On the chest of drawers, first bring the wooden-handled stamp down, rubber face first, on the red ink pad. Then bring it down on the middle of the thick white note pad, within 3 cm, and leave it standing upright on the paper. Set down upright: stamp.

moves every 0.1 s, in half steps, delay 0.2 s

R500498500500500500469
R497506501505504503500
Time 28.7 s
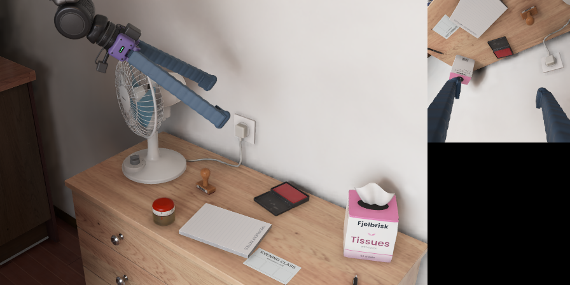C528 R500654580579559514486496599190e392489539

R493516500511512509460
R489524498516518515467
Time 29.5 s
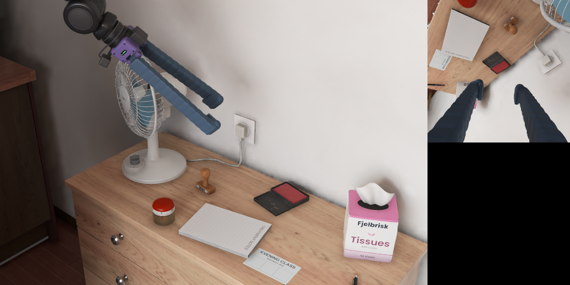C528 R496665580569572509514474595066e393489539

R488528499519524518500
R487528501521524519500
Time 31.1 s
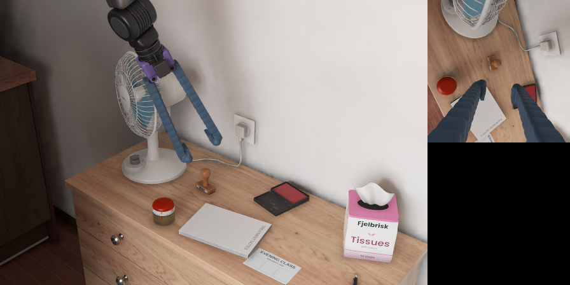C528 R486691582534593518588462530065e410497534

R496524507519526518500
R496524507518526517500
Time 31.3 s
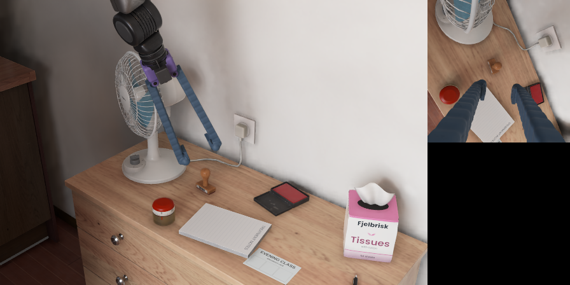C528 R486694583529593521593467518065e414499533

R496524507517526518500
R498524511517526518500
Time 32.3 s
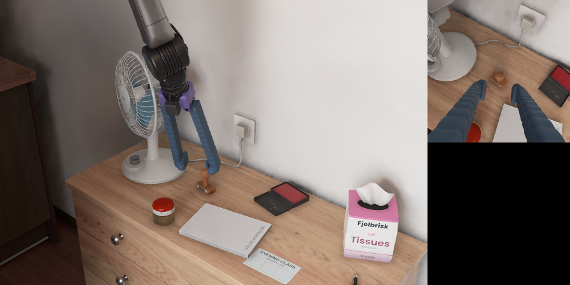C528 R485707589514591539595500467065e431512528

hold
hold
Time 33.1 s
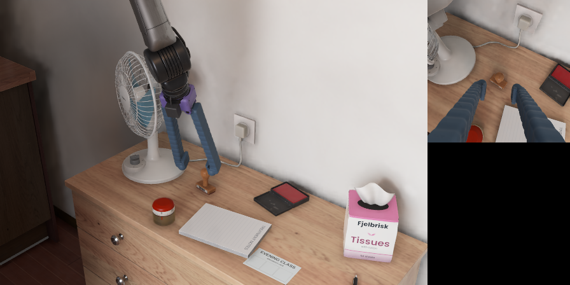C528 R485707589514591540594500466065e432512528

hold
hold
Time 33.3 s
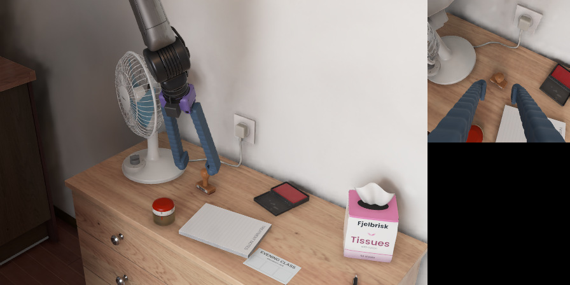C528 R485707589514591540594500466065e432512528

R503502509
R508506520
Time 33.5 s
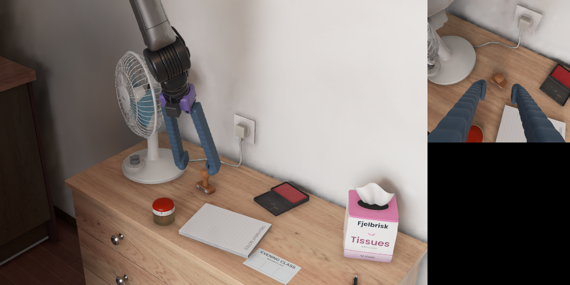C528 R485707589514591540594500466065e432512528

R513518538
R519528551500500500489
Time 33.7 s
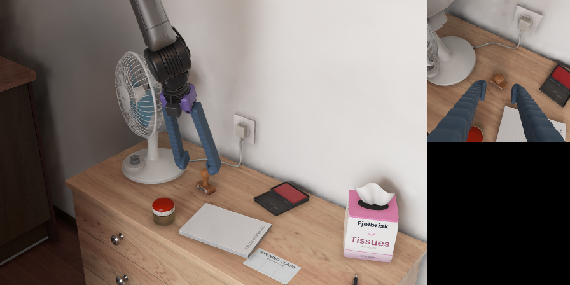C528 R486708591514591540594500466065e432513529

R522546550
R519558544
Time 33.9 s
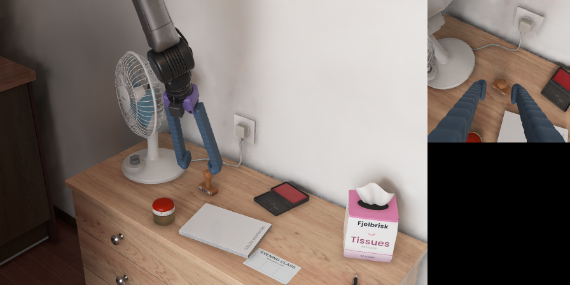C528 R487711597514591540594501467065e434517533

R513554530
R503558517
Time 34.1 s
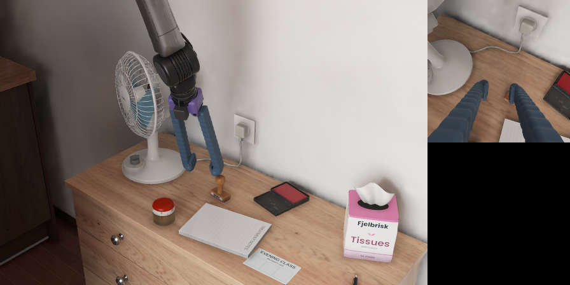C528 R490716601514591539594500467055e436522538

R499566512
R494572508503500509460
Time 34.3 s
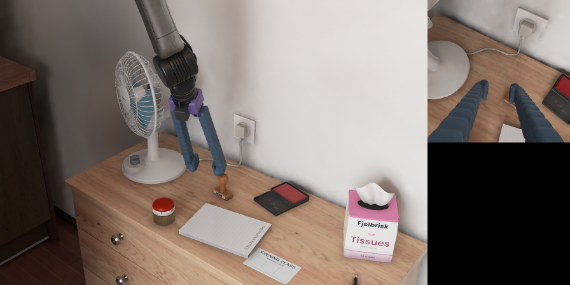C528 R491717603518591538594496466055e435523540

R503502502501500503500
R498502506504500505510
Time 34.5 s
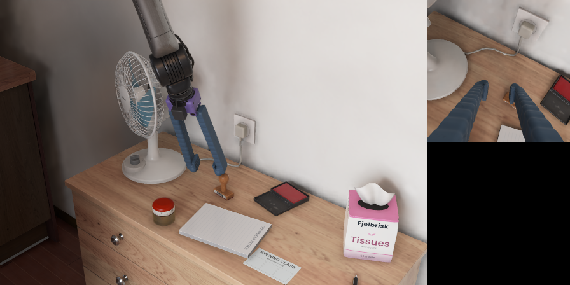C528 R492717603521591536594492466045e434523542

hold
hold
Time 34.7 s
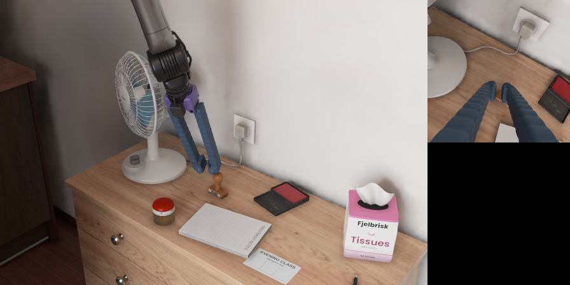C528 R492717604522591535594491466017e432521543

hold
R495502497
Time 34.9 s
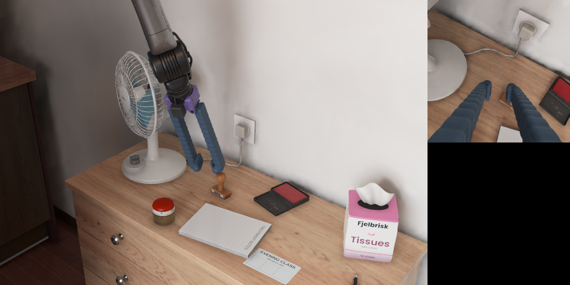C528 R492717604520591536594492466055e433522542

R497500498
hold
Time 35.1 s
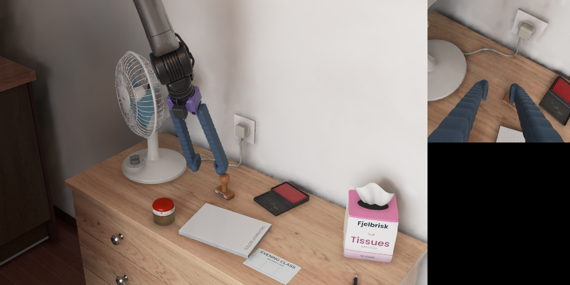C528 R492717604520591536594493466055e433522542

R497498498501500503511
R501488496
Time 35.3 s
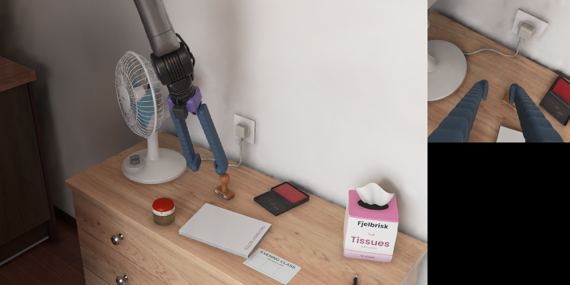C528 R492717604519591537594494466055e434522541

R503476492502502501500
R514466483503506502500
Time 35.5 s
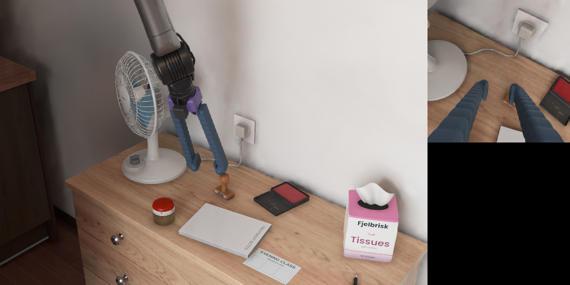C528 R492716604519591537594494466055e433521541

R528464473504512505500
R538482465503516507500
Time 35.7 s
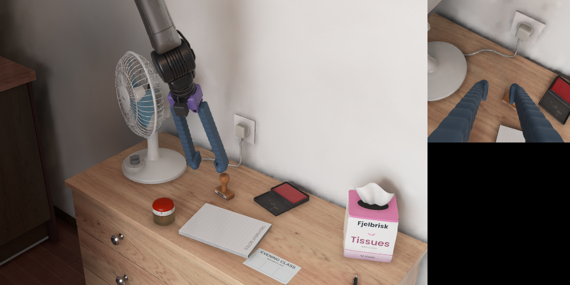C528 R493713602519591537593495464066e433519539

R539506466503518507500
R535528476504516505500
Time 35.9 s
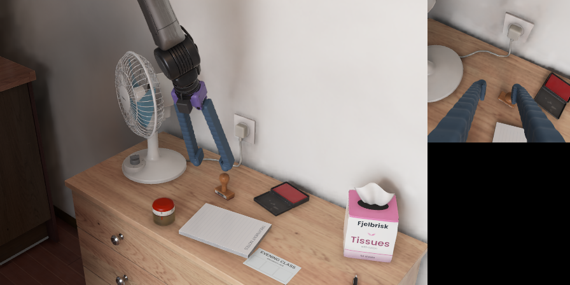C528 R497711598519591537591498459066e434518535

R527544489502512504488
R520550499
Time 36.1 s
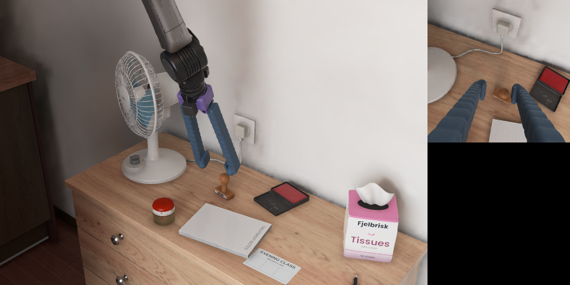C528 R501714596519591537588501453066e437521533

R513550506
R509542508
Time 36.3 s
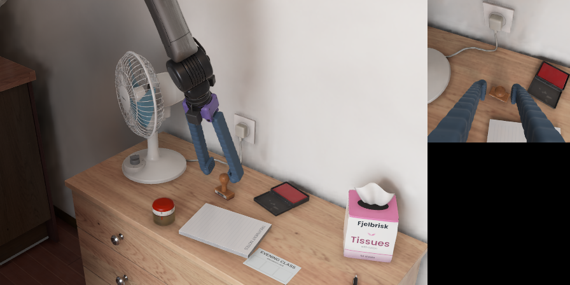C528 R503720595519591537587502451054e441526534

R504530508
R502514504
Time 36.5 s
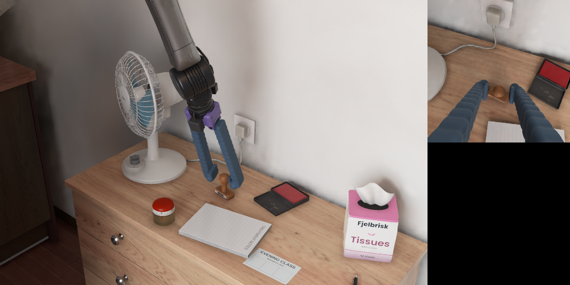C528 R504725596519591537587502451054e443530536

R502504501
hold
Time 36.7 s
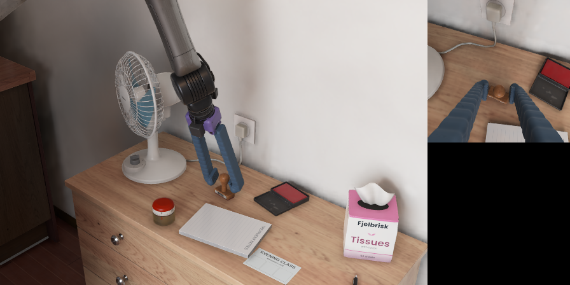C528 R504727597519591537587501451054e444532537

R500496500500502500460
R502496501500502500460
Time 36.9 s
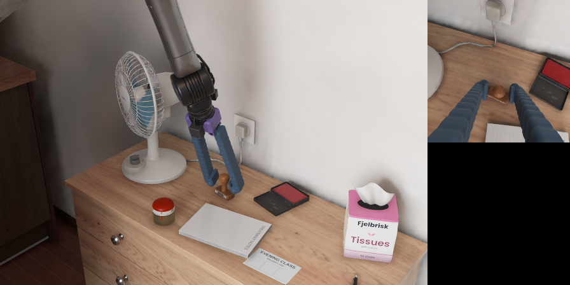C528 R504727597519591537587501451054e444532537

R500496500500500500460
R500498500500500500490
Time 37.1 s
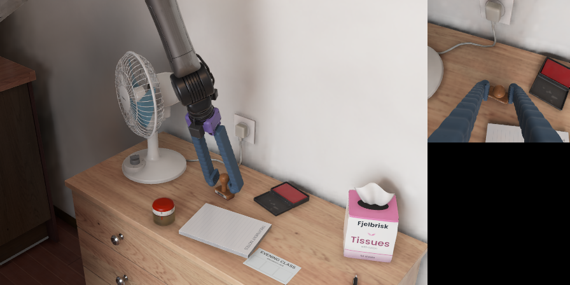C528 R504727597520591537587501450027e444532537

R500498500500500500490
R500498500500500500490
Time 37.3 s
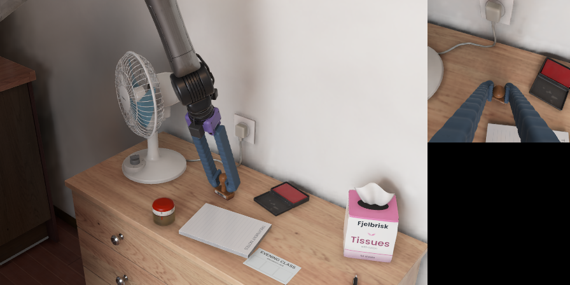C528 R504727597520591537587501450026e444532537

hold
hold
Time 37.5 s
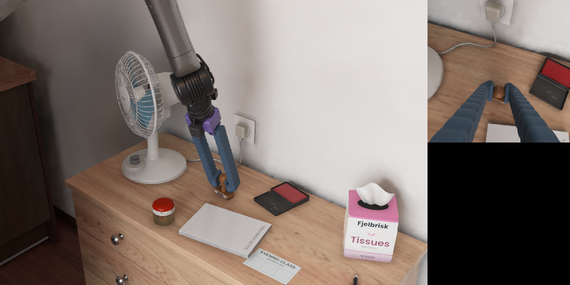C528 R504727597520591537587501450025e444532537

hold
hold
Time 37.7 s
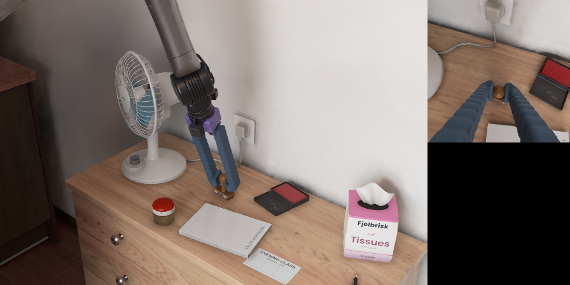C528 R504727597520591537587501450025e444532537

R503486499
R506474499
